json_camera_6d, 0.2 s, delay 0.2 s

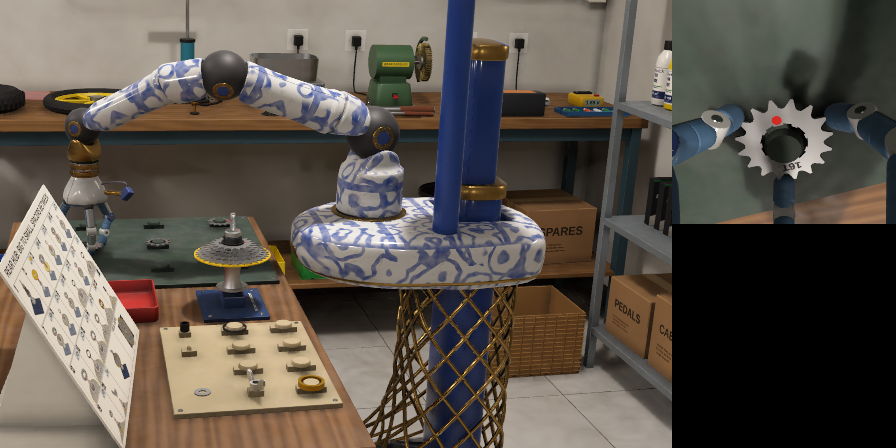R -525 41 2165, -4 96 28, -60 20 -77, 67, tips 0 -41 147, 36 20 147, -37 21 147. Base. Camera 689, 4 -96 -28
{"arm": {"position": [-0.525, 0.041, 2.165], "rotation": [0.799, 0.200, -0.567, -0.600, 0.201, -0.774], "gripper": 0.067, "thumb": [0.000, -0.041, 0.147], "index": [0.036, 0.020, 0.147], "middle": [-0.037, 0.021, 0.147]}, "base": [0.000, 0.000, 0.000]}

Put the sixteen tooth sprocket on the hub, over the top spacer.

{"arm": {"position": [-0.525, 0.034, 2.163], "rotation": [0.799, 0.200, -0.567, -0.600, 0.201, -0.774], "gripper": 0.061, "thumb": [0.000, -0.039, 0.147], "index": [0.033, 0.019, 0.147], "middle": [-0.034, 0.020, 0.147]}, "base": [0.000, 0.000, 0.000]}
